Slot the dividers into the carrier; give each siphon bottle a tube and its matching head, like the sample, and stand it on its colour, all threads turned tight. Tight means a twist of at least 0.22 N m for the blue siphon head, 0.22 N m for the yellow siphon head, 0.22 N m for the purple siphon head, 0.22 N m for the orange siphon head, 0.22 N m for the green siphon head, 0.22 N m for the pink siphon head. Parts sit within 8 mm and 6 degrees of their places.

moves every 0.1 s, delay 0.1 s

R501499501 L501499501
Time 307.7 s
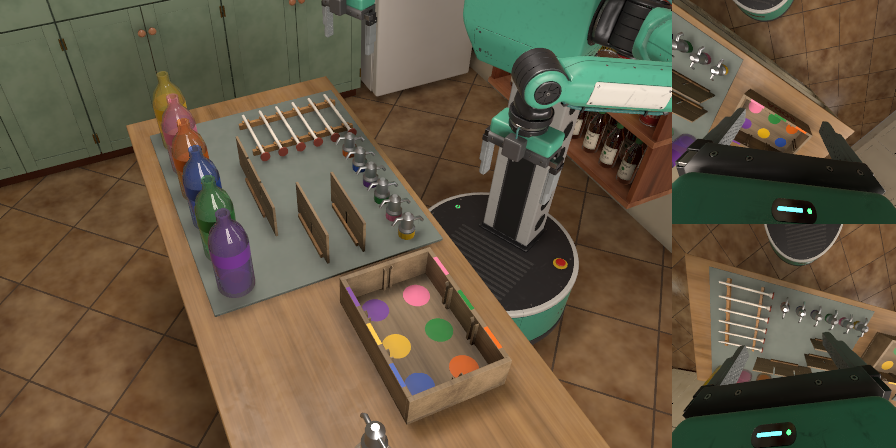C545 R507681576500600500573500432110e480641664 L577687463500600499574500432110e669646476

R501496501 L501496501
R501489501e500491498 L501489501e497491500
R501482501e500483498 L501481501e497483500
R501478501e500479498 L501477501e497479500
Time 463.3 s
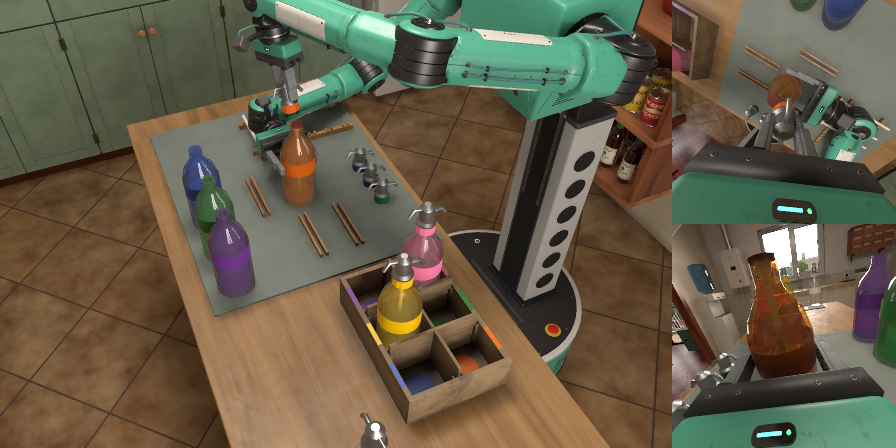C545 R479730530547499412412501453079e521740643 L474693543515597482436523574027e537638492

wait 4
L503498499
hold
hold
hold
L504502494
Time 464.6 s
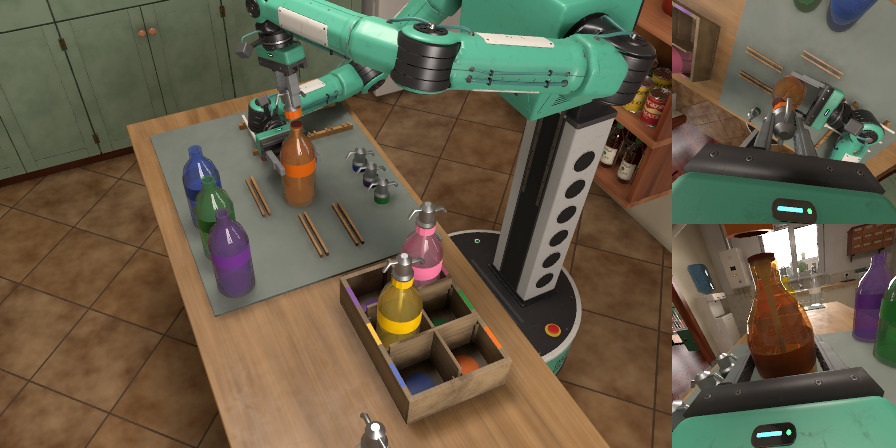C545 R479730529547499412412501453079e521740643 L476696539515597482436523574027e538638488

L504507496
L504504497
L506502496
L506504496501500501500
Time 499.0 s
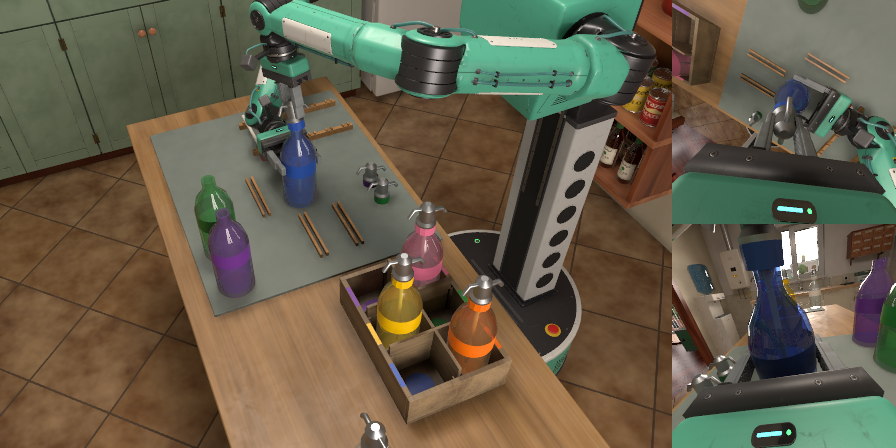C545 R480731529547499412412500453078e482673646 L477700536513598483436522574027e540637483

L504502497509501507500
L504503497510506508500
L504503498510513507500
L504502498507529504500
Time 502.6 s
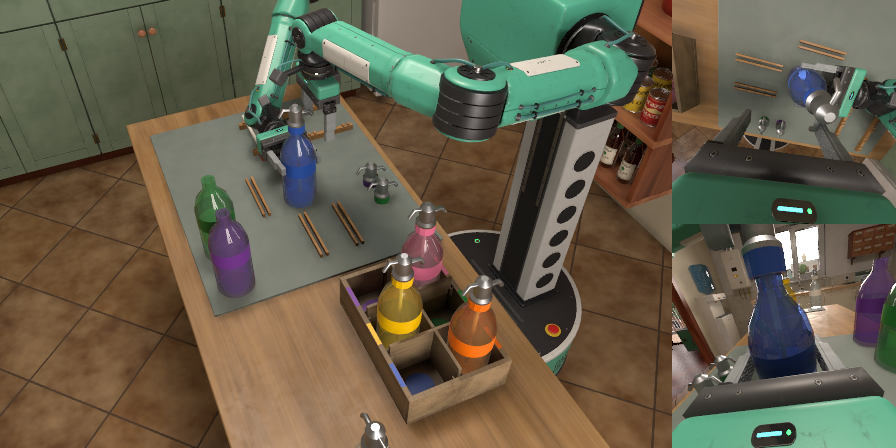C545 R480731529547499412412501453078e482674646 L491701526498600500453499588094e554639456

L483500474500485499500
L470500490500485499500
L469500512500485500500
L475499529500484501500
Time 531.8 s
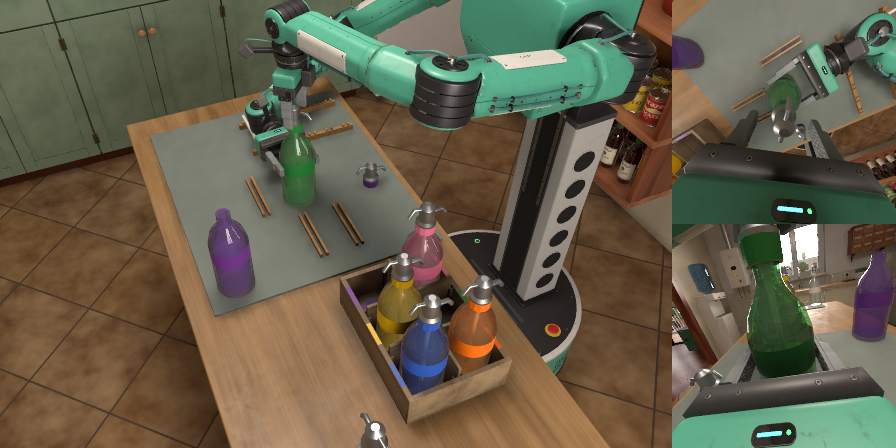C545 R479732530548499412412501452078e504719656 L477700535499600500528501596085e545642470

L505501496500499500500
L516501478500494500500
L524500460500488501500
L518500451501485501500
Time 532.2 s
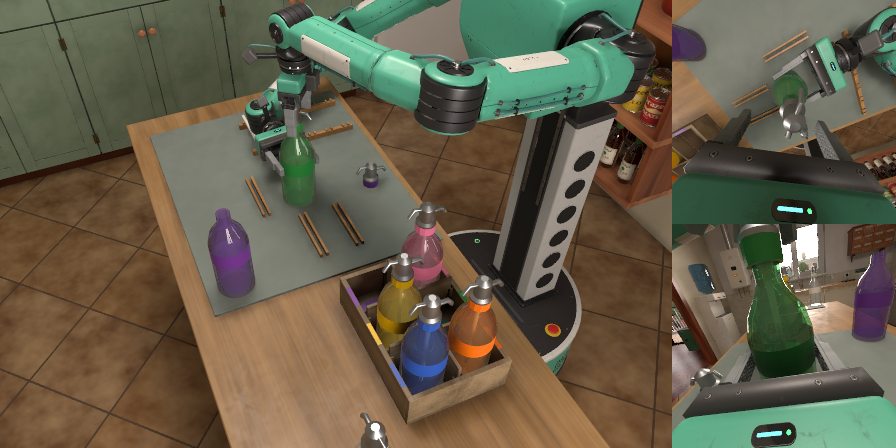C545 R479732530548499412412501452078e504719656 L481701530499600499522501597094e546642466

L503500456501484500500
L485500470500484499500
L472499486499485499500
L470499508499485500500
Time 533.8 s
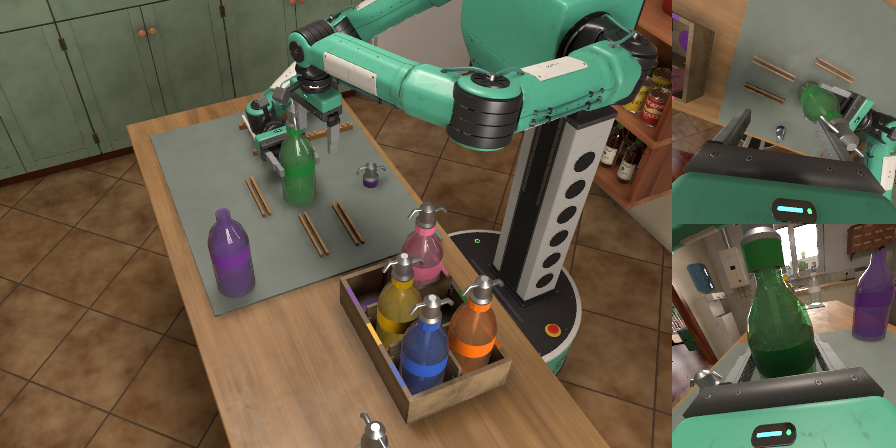C545 R479732529547500412412502453078e504719656 L487701517499600500436499577094e557639452

R502497501499500501500 L475499529500484500500
L493499542499485500500
L511499545500485501500
L530499536500485501500e497490509
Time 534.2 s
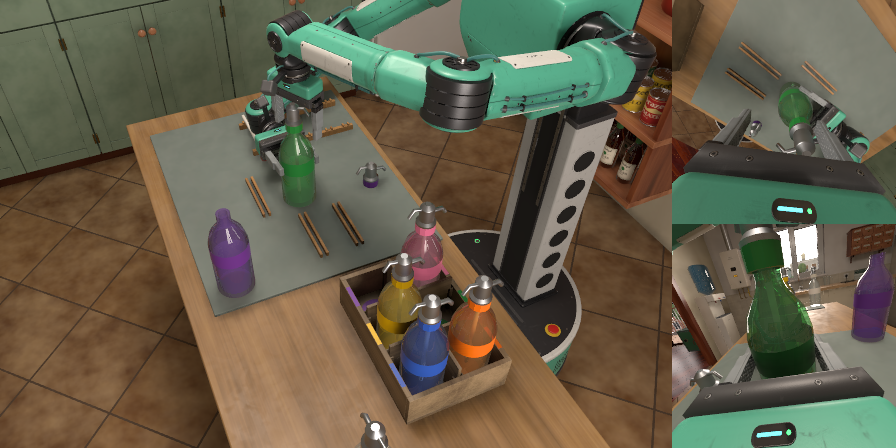C545 R479732530547499412412501453078e504719657 L479702527500600500422500562094e548639464

L542499521500485501500
L543499499501485500500
R501498498 L537499481501485500500
L519500469500485500500
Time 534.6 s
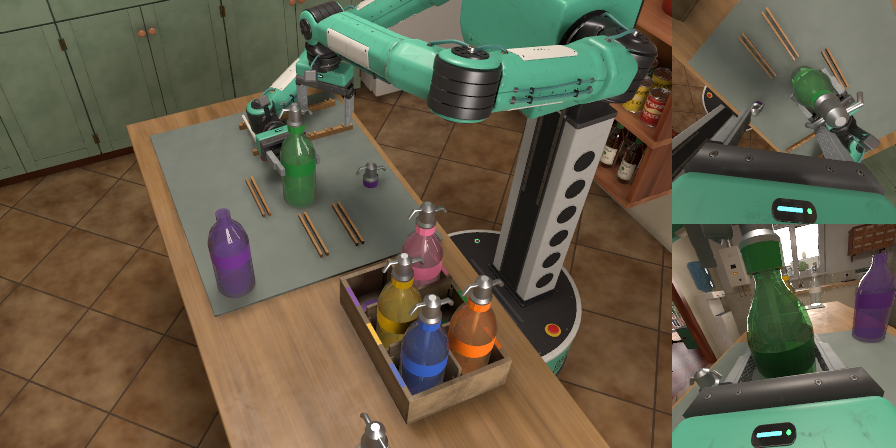C545 R479732530547500412412500453078e504719656 L495702535499600500409499541095e550634463

L499500467500484499500
L479500477500484499500
L467499492500485500500
L464499513500485500500
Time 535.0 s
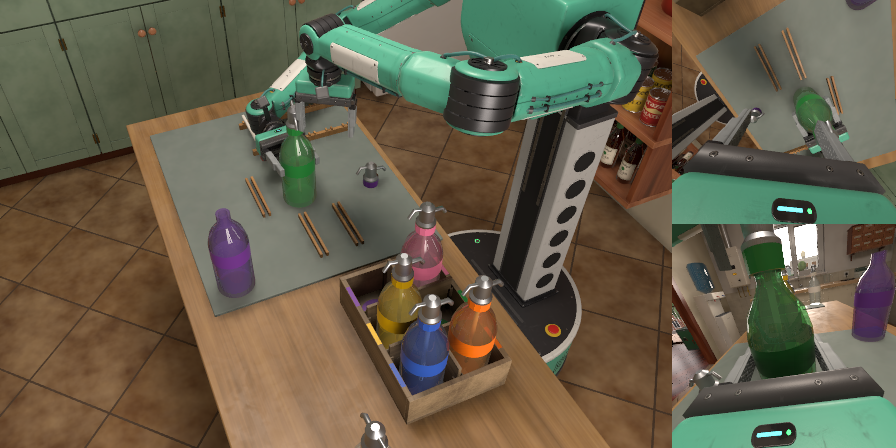C545 R479732529547500412412501453078e504719656 L492702524499600500402499519094e555634455

L471499531500484500500
L488499543500484501500
L506499546500485501500
L524499537500485501500
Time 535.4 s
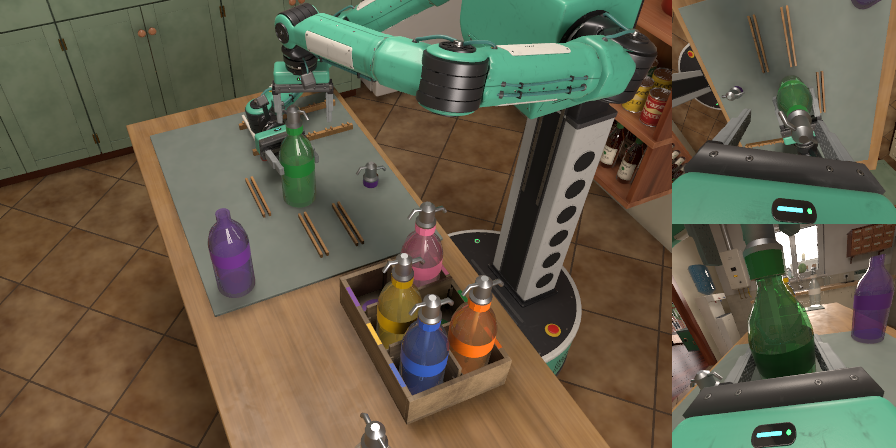C545 R479731530547499412412501453077e504719656 L483702538499600500400499496094e547635468

L532500522500486501500
L511499499500491500500
L483499481
L467500471
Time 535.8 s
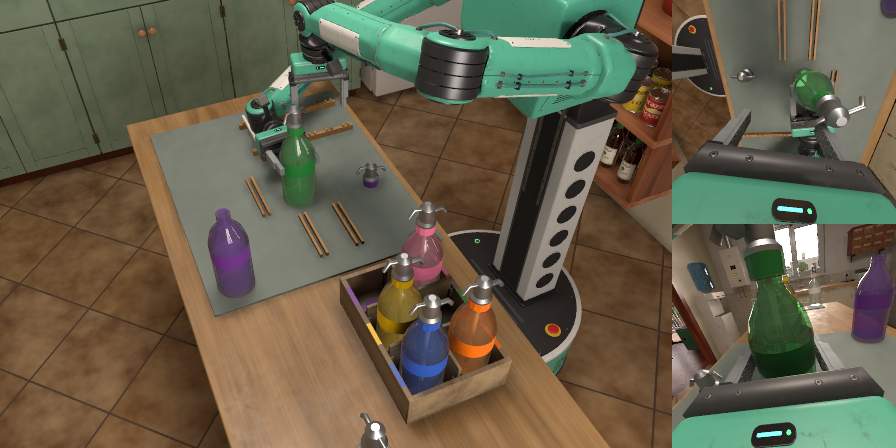C545 R479731530547500412412500453077e504719656 L489702544499600499402499479094e546632472

L467501471
L480500481
L494499493500500501500
hold
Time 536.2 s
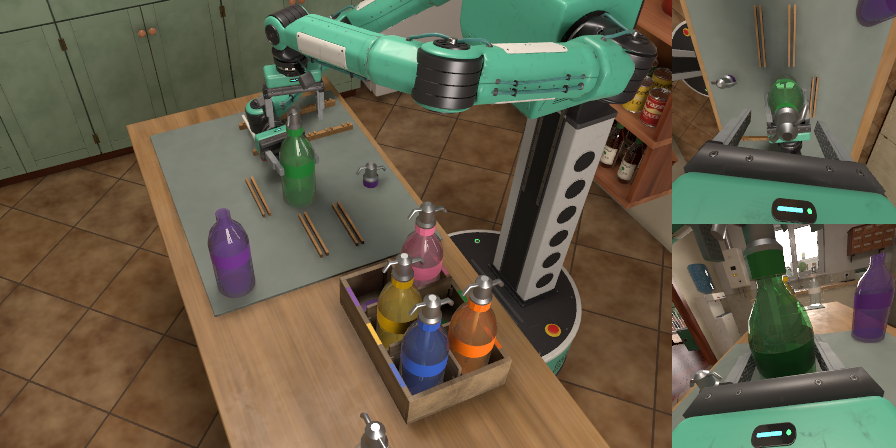C545 R479731530547499412412501453077e504719656 L477703535500600500402500479094e545636471

hold
L501499499500499500460
L500499499500498500460
L499499499500498500460
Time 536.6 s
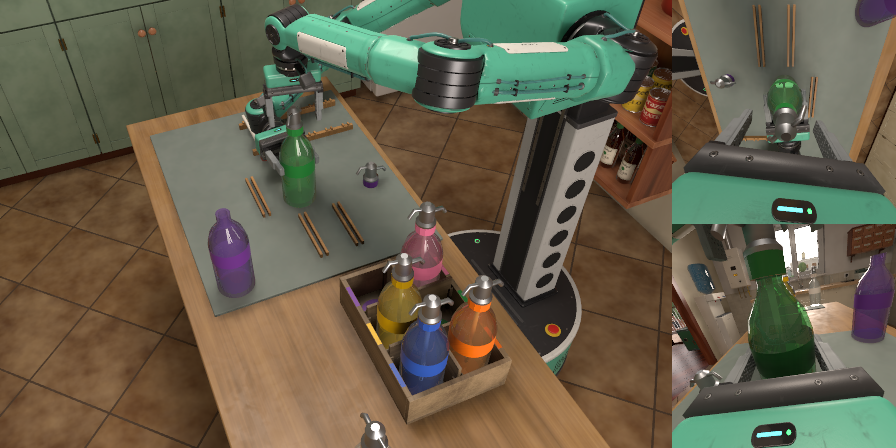C545 R479731530547499412412501453077e504719656 L477703535499600500402499478080e545636471

L500499499500499500460
L501499499500500500460
L502499499500503500470
L501499499500516501500
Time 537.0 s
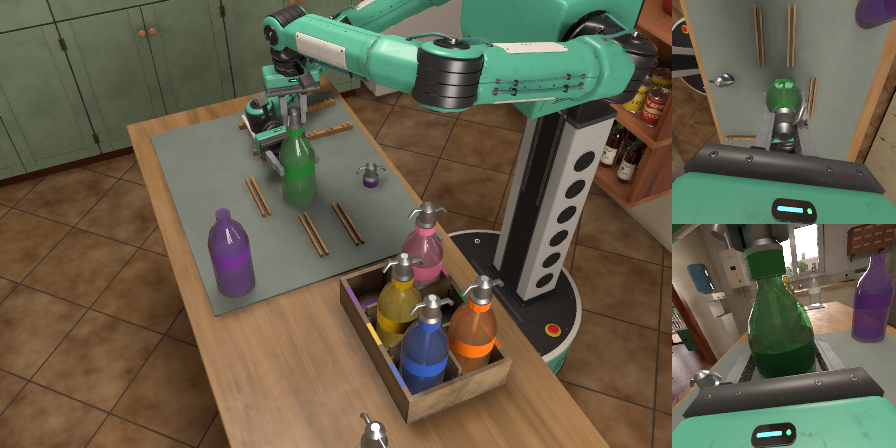C545 R479731530547499412412501453077e504719656 L476703535500600500403499478027e545636472

L501499499500530501500
L501499499500538500500
L501499499500540500500
L502499499500539501500
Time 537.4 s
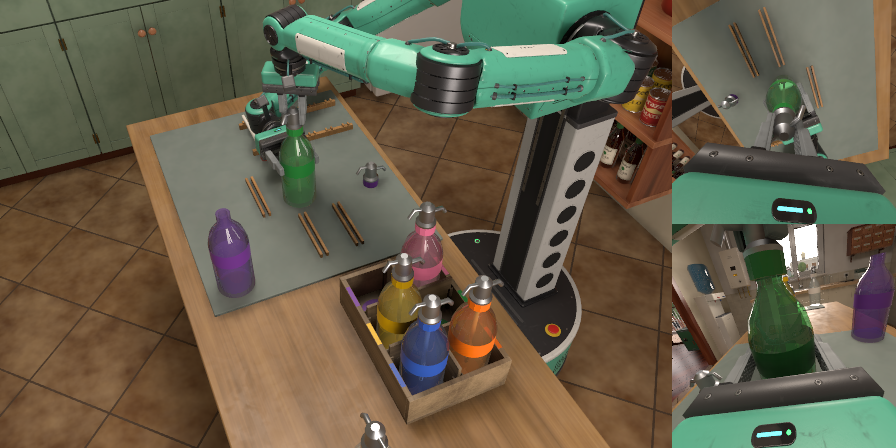C545 R479731530547499412412501453077e504719656 L476703535500600500402500521027e545637471

L502499499500539501500
L501499499500540500500
L501499500500540500500
L502500500500542501500
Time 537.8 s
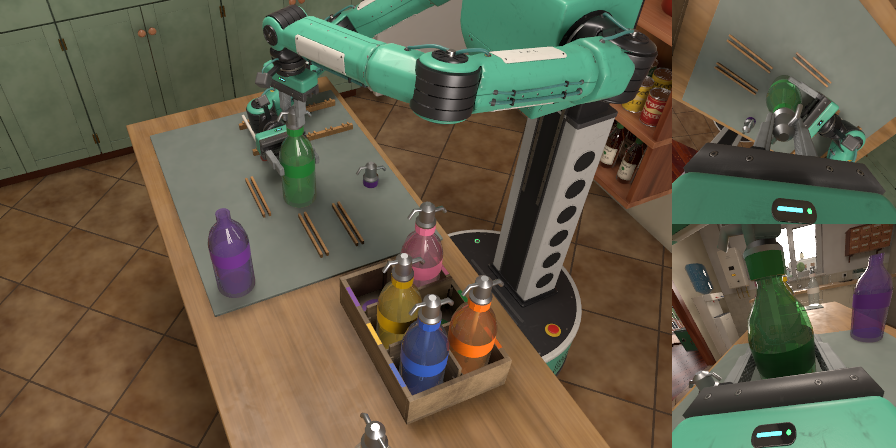C545 R479731530546499411411501454077e504719657 L476703535500600500429500570027e544640470

L502500499500539501500
L502500500500525500500
hold
hold
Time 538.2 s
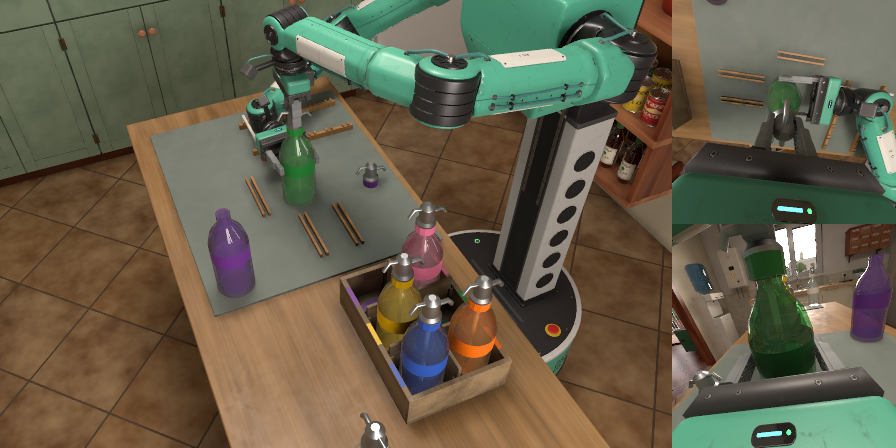C545 R479731530546499411411501454077e504719657 L476703535499600500465500594027e544642470

hold
R501498499500500500500
hold
L502500499500501500500
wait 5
R502500500500499500519 L502499499
R502500501500498500500 L502498499
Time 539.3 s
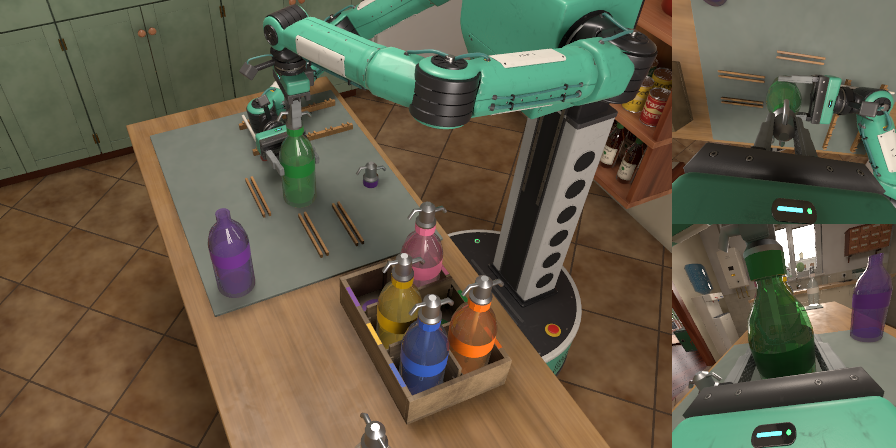C545 R479731530546499411411501454077e504719657 L476703535499600500465500594027e544642470

R500501501
R500500501 L502496500
R500498503 L503490500
R499497507 L505480499
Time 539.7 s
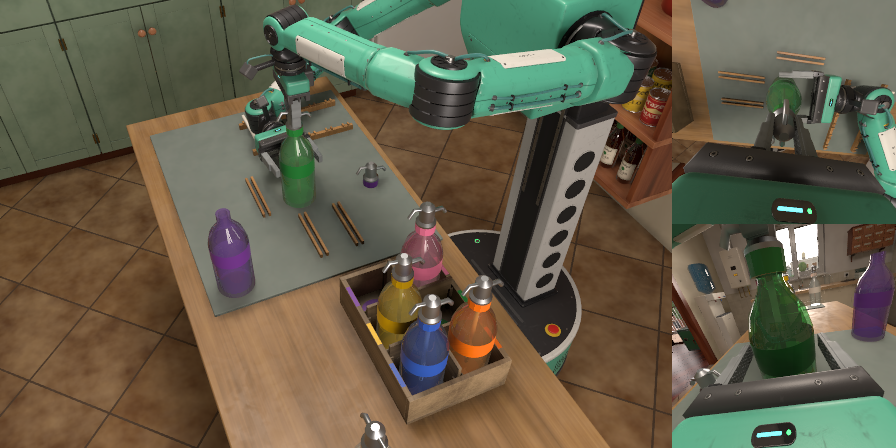C545 R478732530547499412412501453096e504719656 L476703535499600500466500594027e544642470

R495496513 L509466495
R492496518502500501500 L517455490
R490497521507500504500 L531456481
R489499521512501506500 L544466472500499501500
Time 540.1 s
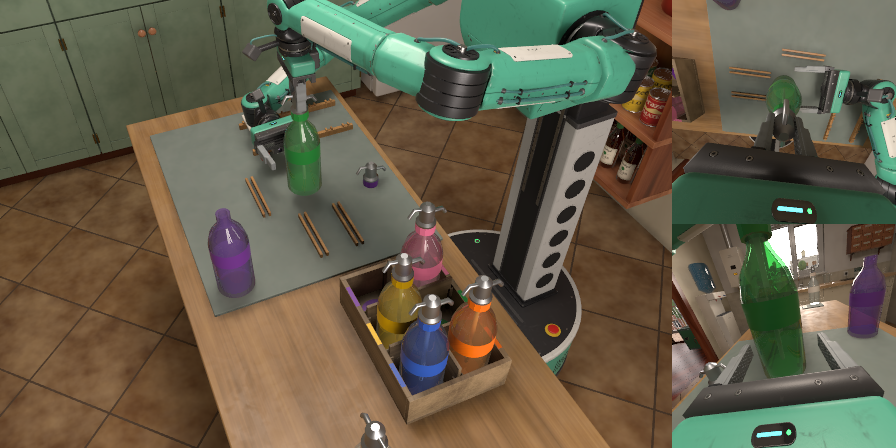C545 R475731536547502412412502453096e504717660 L481689532499600500466500594027e547636467

R490501516515501507500 L553473466
R493503511517500508500 L555476464500499500500
R494505510518500509500 L556479464
R494505510517501509500 L557483465500499500500
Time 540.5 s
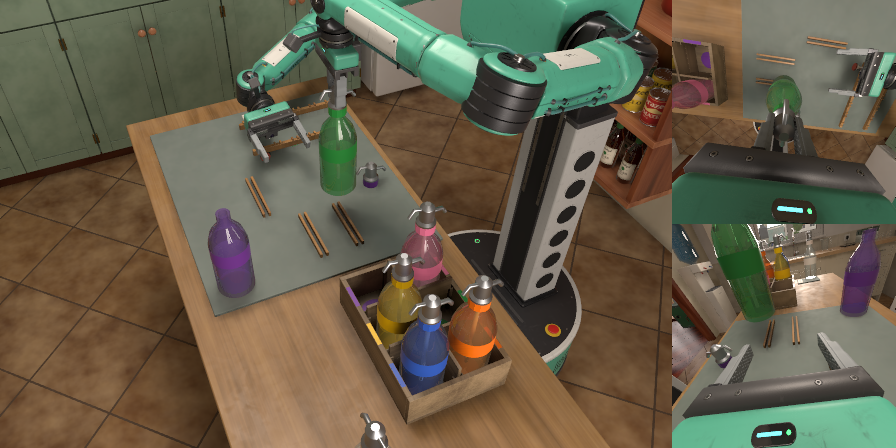C545 R471732543545526415411502454096e500707666 L502679518499600500465500594027e562629450

R493505510518501509500 L558487465
R494504509518500508500 L558491464501499500500e553503463
R493504510518501508500 L558495463e557505465
R493504510518501509500 L559497463500499500500e559508469
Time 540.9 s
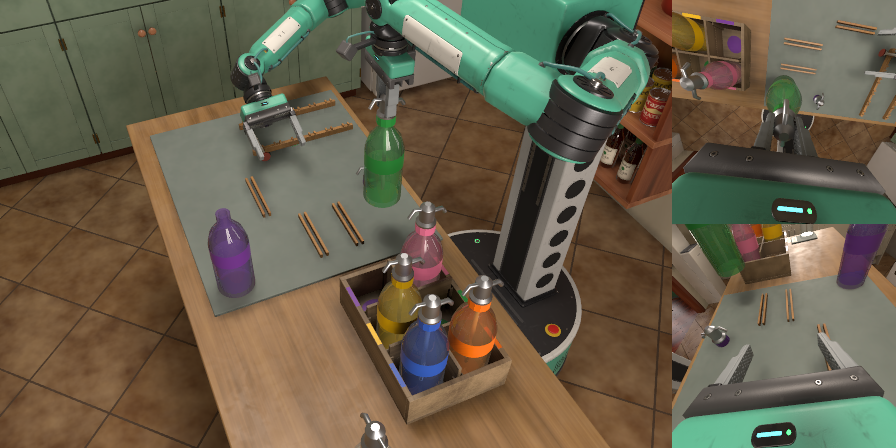C545 R468734547540549423411503455096e496696668 L523675505499600500464500593027e583629433

R493503511518501509500 L558498463e562512472
R494503511518500508500 L557498462500499500500e566515476
R493503512517500508500 L554497458e570519480
R493503512517501508500e490479490 L548497453500499500500e571523485
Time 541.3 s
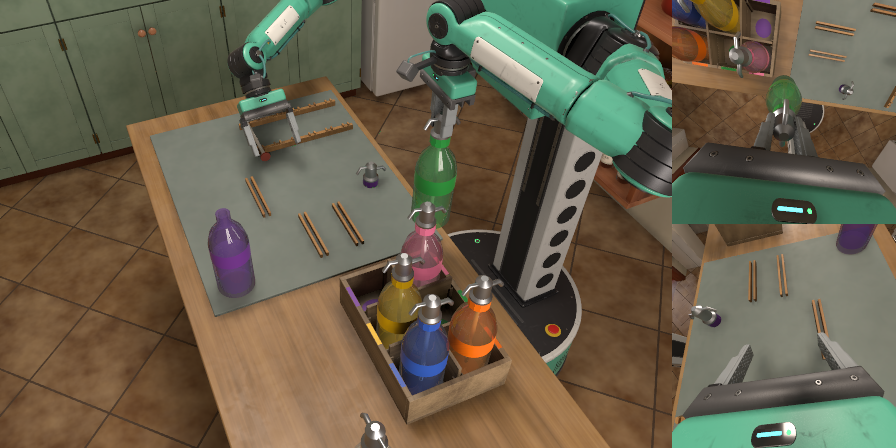C545 R464737552531575441410503457096e492687667 L550675486498600500463500593027e610633421

R493503512518501509500 L541498447500499500500e570524491
R492502512518500509500 L533498443
R492502512518500508500 L524498440501499500500
R492502513518501508500 L513498441501498500500
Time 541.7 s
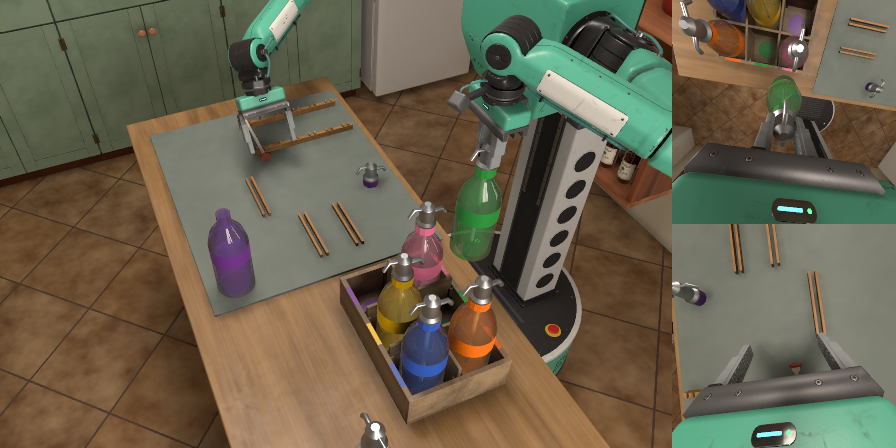C545 R461738557520590462409503459096e488678664 L566675463499600499462500592027e640643416

R492502513517501508500 L494499449
R492502513517501508500 L476499459
R492502513516501508500 L463499471
R493501512514500507500 L460499480500499500500e469490497
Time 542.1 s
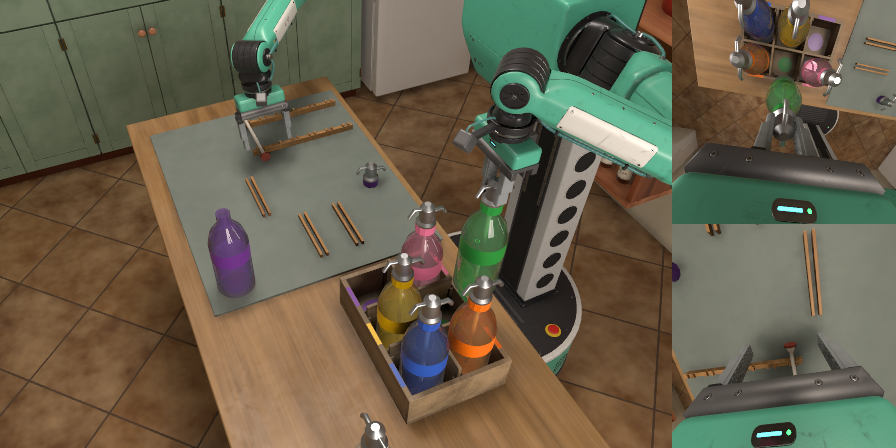C545 R457739561508599486408502461096e485673658 L561675443499600500460499592027e648649417

R495499509510500505500 L469499488
R499499506506500503500 L481497493
R501498504503500502500 L491497497
hold
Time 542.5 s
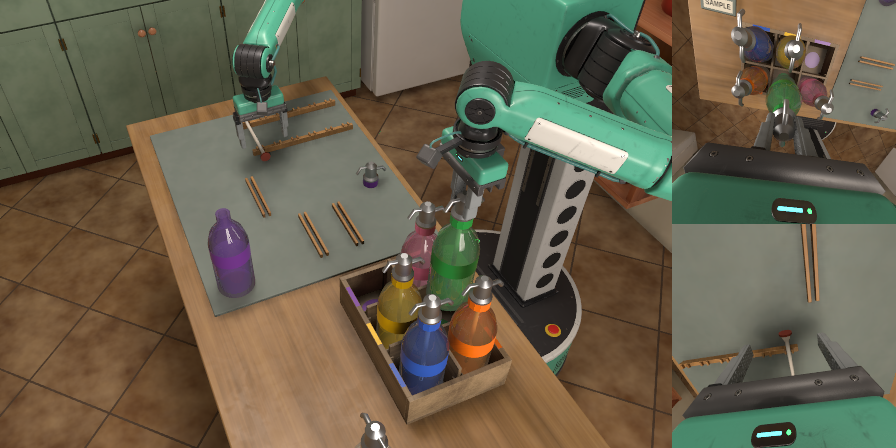C545 R455740564501600499408501461096e483670653 L550676437499600500459499591027e639646416

L499497501
hold
hold
hold
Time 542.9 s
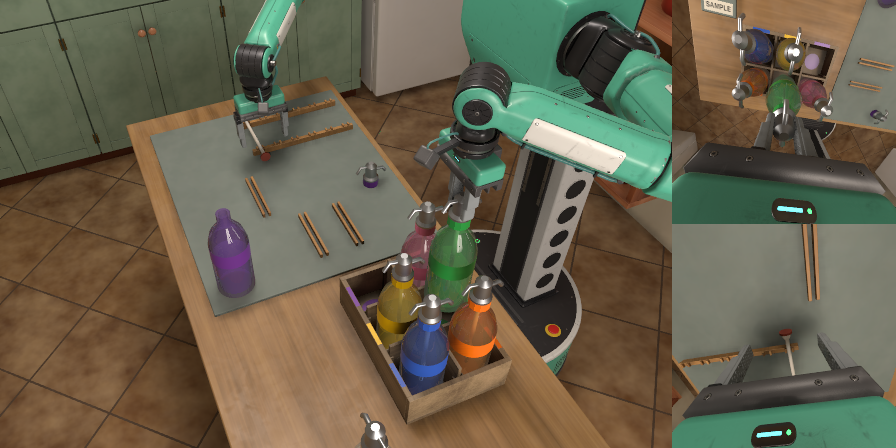C545 R455740564501600500408501461096e483670653 L549676437499600500459499591027e637646416

hold
hold
L500496503
R500500503 L500496504
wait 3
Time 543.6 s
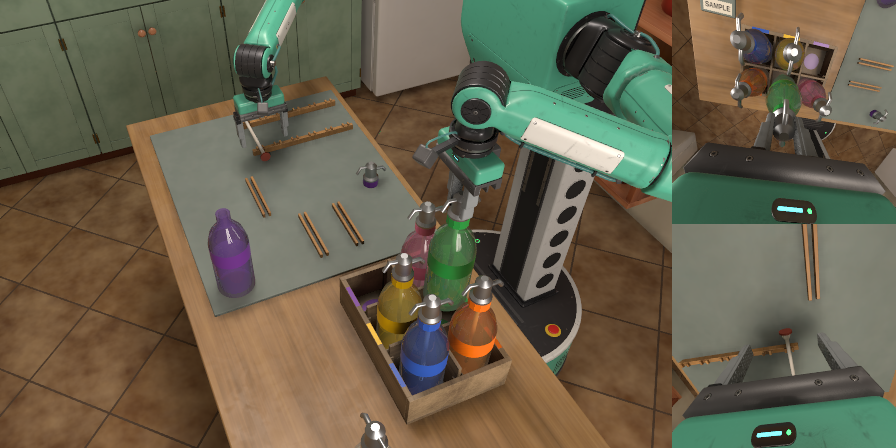C545 R455740565501600500408501461096e483670653 L549676438499600500459499591027e637646416

R501501501500500500460 L501498501499502500500
R501505501500500500460 L501501501499505500500
R501510500500500500460 L500506501500507500500
R500514500500500500473 L500511501500507500500
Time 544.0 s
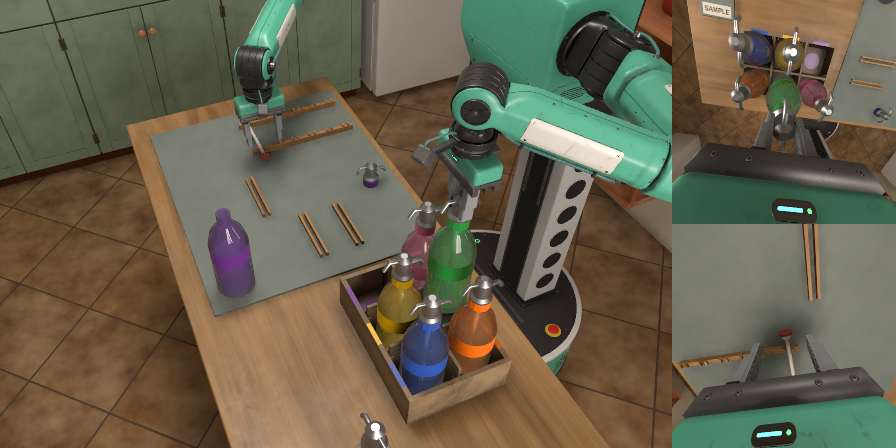C545 R455741565501600500408501461064e483670653 L549677437499600499463500593027e637646416

R500516500 L501520501500505500500
R501516500 L502529501
R501516501 L502536502
R501515501 L501537502
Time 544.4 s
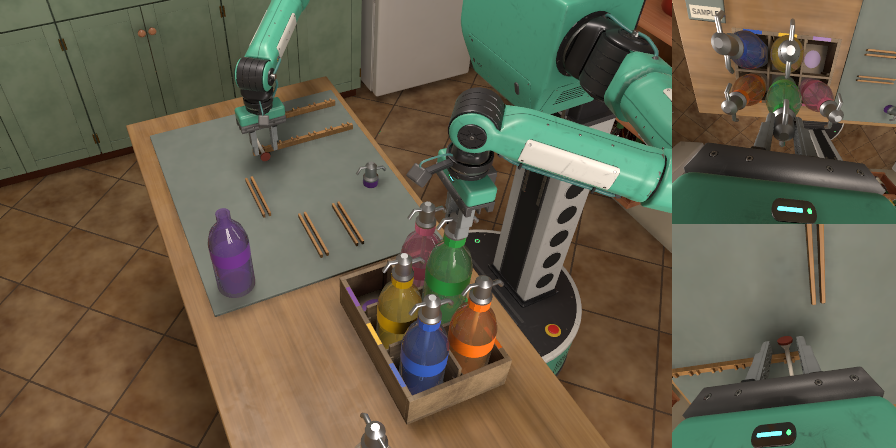C545 R455748564501600500408501461037e483673652 L548687437498600500469500595027e639649415

R501514501 L501530502e497505500
R501513501 L501519502e496502500
R501509502 L501508501e496500500
R501505502 L501503502
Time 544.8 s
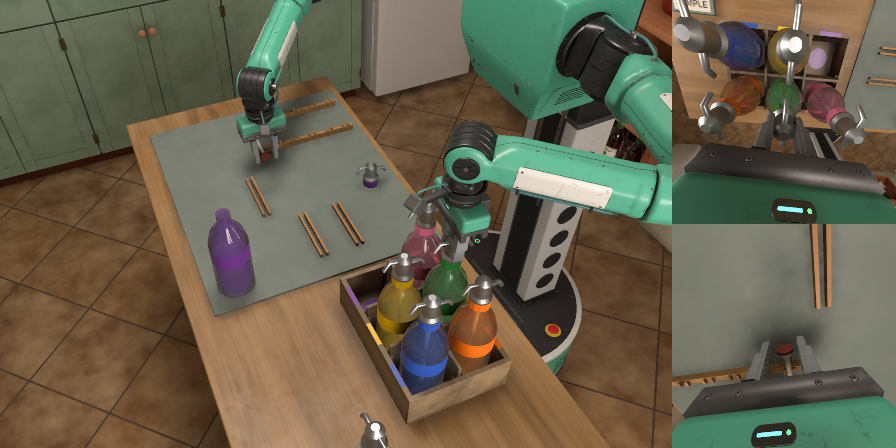C545 R455755564501600500408501461037e484677651 L548701437499600500469500595027e640653415

R501502502 L501499502
hold
hold
hold
R501499501499500500463 L501500501500500500523
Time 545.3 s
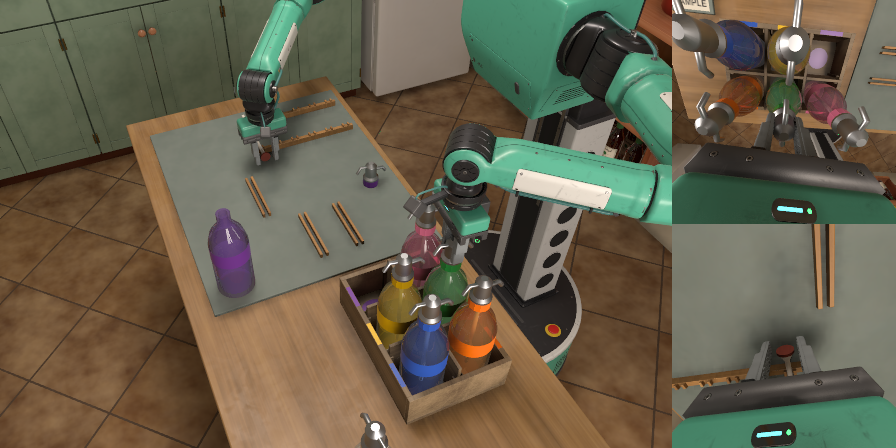C545 R455756564501600500408501461037e484677650 L548702437499600500469500595027e640653415

L501499501
L501498502
L501496501
L501490501
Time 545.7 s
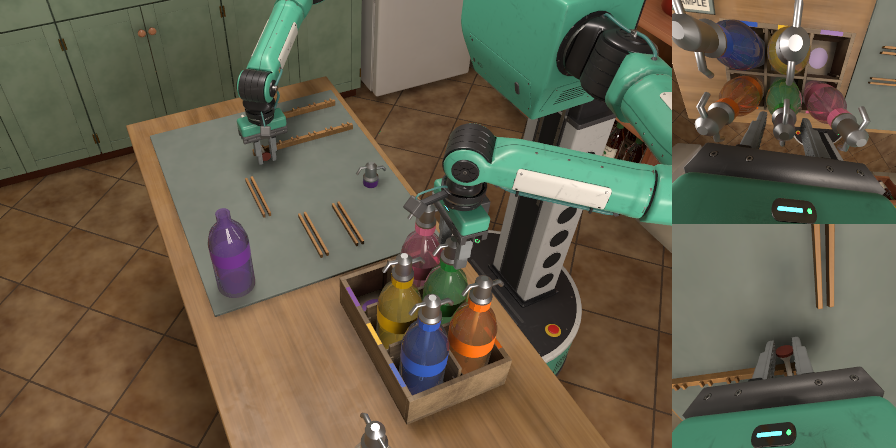C545 R455756564501600499408501461025e484677651 L548702437499600500469500595050e640653415

R500498501 L501483502
R500491501 L499472509
R500481500 L496465518500499500500
R501467498499500501500 L491474536
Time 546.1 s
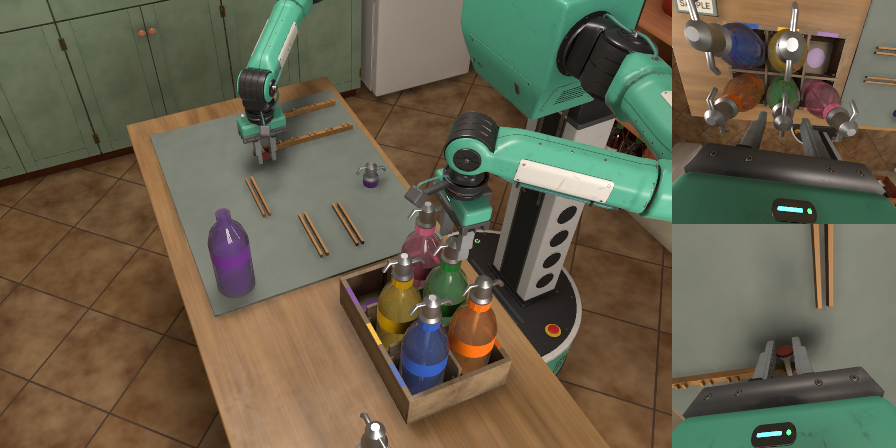C545 R455755564501600499408501461025e484677651 L548697438499600500469500595050e639651415

R503456493497501501500 L486489553500499499500e464486501
R506452477491505500500 L484497561500499499500
R509454462486507498500e497488493 L484499562500498500500
R512457451482509498500 L484501561500498500500
